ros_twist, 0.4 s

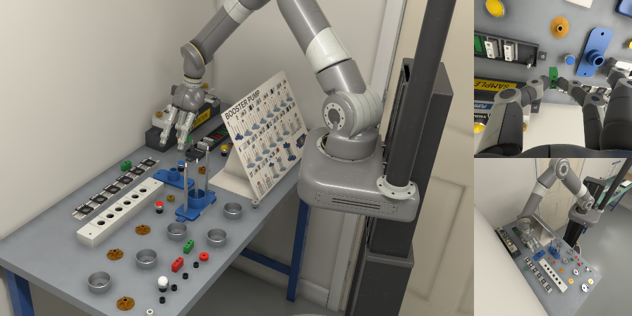R 568 -290 977, 11 6 -99, 16 98 8, 9, tips 0 -17 176, 30 95 175, 0 16 178, -30 99 175. Base. Camera 139 1292 1903, 13 -84 -53, -98 -19 6

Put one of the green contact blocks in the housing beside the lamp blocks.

twist: {linear: {x: -0.089, y: -0.255, z: -0.037}, angular: {x: 0.00, y: 0.00, z: -0.25}}
gripper: {position: 0.000}
thumb: {thumb_x: 0.000, thumb_y: 0.000, thumb_z: 0.000}
index: {index_x: 0.000, index_y: 0.000, index_z: 0.000}
middle: {middle_x: 0.000, middle_y: 0.000, middle_z: 0.000}
ring: {ring_x: 0.000, ring_y: 0.000, ring_z: 0.000}
cmd_vel: {linear: {x: 0.000, y: 0.000}, angular: {z: 0.000}}
